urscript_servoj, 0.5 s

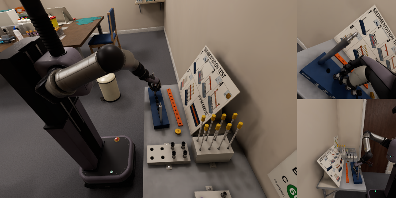R joints 116 8 54 111 -116 -60 113, 461 75 875, 0 0 -100, 100 0 0, 9, tips 13 28 105, 20 49 106, 5 49 105, -9 36 47. Torso joints 738. Base. Camera 470 -620 1437, -6 74 -67, 100 -1 -9
servoj([2.0291, 0.1400, 0.9451, 1.9287, -2.0243, -1.0558, 1.9657])
rq_move(228)
set_thumb([0.013, 0.028, 0.105])
set_index([0.020, 0.049, 0.106])
set_middle([0.005, 0.049, 0.105])
set_ring([-0.009, 0.036, 0.047])
set_torso([0.738])
set_base([0.000, 0.000, 0.0000])

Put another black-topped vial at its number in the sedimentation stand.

servoj([2.0059, 0.1270, 0.9279, 1.9205, -2.0544, -1.0497, 1.9909])
rq_move(255)
set_thumb([0.014, 0.036, 0.102])
set_index([0.019, 0.043, 0.103])
set_middle([0.005, 0.046, 0.104])
set_ring([-0.009, 0.035, 0.047])
